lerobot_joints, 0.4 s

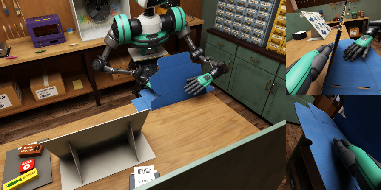R joints 1 39 -30 126 32 -45 -4, 386 -57 762, 18 19 -97, 66 70 26, 30, tips 55 104 74, 27 143 97, 4 154 101, -18 144 97, -40 125 83. L joints 36 20 -10 79 84 -93 -39, 491 118 849, -37 -45 -81, -46 85 -26, 29, tips 55 -104 74, 27 -143 97, 5 -153 102, -18 -145 97, -40 -124 84. Torso joints 230. Base. Camera 1434 -472 1584, -78 22 -58, 31 95 -6
{"right_j1.pos": 0.9, "right_j2.pos": 39.2, "right_j3.pos": -30.1, "right_j4.pos": 126.3, "right_j5.pos": 31.7, "right_j6.pos": -44.6, "right_j7.pos": -3.9, "right_grip.pos": 31, "right_thumb_x.pos": 55.4, "right_thumb_y.pos": 103.7, "right_thumb_z.pos": 74.2, "right_index_x.pos": 27.1, "right_index_y.pos": 142.9, "right_index_z.pos": 96.9, "right_middle_x.pos": 4.2, "right_middle_y.pos": 154.1, "right_middle_z.pos": 100.9, "right_ring_x.pos": -17.6, "right_ring_y.pos": 144.5, "right_ring_z.pos": 97.4, "right_little_x.pos": -40.0, "right_little_y.pos": 124.8, "right_little_z.pos": 83.1, "left_j1.pos": 35.8, "left_j2.pos": 20.2, "left_j3.pos": -9.7, "left_j4.pos": 79.4, "left_j5.pos": 83.5, "left_j6.pos": -93.5, "left_j7.pos": -38.8, "left_grip.pos": 30, "left_thumb_x.pos": 55.2, "left_thumb_y.pos": -104.1, "left_thumb_z.pos": 74.2, "left_index_x.pos": 26.8, "left_index_y.pos": -143.2, "left_index_z.pos": 97.3, "left_middle_x.pos": 4.6, "left_middle_y.pos": -153.1, "left_middle_z.pos": 102.4, "left_ring_x.pos": -17.9, "left_ring_y.pos": -145.0, "left_ring_z.pos": 97.5, "left_little_x.pos": -40.2, "left_little_y.pos": -124.2, "left_little_z.pos": 83.9, "t1.pos": 230.3, "forward.pos": 0.0, "left.pos": 0.0, "turn_left.pos": 0.0}

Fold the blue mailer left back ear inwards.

{"right_j1.pos": 3.0, "right_j2.pos": 38.2, "right_j3.pos": -31.6, "right_j4.pos": 124.6, "right_j5.pos": 31.7, "right_j6.pos": -49.6, "right_j7.pos": -3.4, "right_grip.pos": 15, "right_thumb_x.pos": 55.3, "right_thumb_y.pos": 103.7, "right_thumb_z.pos": 74.2, "right_index_x.pos": 26.1, "right_index_y.pos": 138.8, "right_index_z.pos": 101.9, "right_middle_x.pos": 4.2, "right_middle_y.pos": 129.1, "right_middle_z.pos": 121.9, "right_ring_x.pos": -16.6, "right_ring_y.pos": 140.5, "right_ring_z.pos": 102.4, "right_little_x.pos": -40.0, "right_little_y.pos": 125.0, "right_little_z.pos": 83.2, "left_j1.pos": 42.1, "left_j2.pos": 18.3, "left_j3.pos": -9.7, "left_j4.pos": 67.5, "left_j5.pos": 83.0, "left_j6.pos": -90.1, "left_j7.pos": -54.0, "left_grip.pos": 30, "left_thumb_x.pos": 54.8, "left_thumb_y.pos": -104.3, "left_thumb_z.pos": 74.9, "left_index_x.pos": 26.6, "left_index_y.pos": -142.5, "left_index_z.pos": 97.9, "left_middle_x.pos": 3.9, "left_middle_y.pos": -152.5, "left_middle_z.pos": 102.9, "left_ring_x.pos": -17.8, "left_ring_y.pos": -144.5, "left_ring_z.pos": 98.2, "left_little_x.pos": -40.2, "left_little_y.pos": -124.4, "left_little_z.pos": 83.8, "t1.pos": 229.7, "forward.pos": 0.0, "left.pos": 0.1, "turn_left.pos": 0.0}
